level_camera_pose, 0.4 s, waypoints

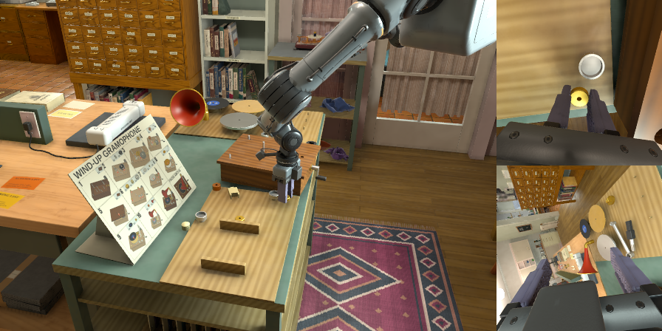R 330 408 1674, -63 47 61, 39 88 -27, 94. L 115 759 1163, 0 100 0, 55 0 84, 27. Base. Camera 798, 0 49 87, 100 1 0
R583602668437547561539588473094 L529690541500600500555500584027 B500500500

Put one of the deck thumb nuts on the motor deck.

R583602669 L530671546500600500533500594000 B499500500
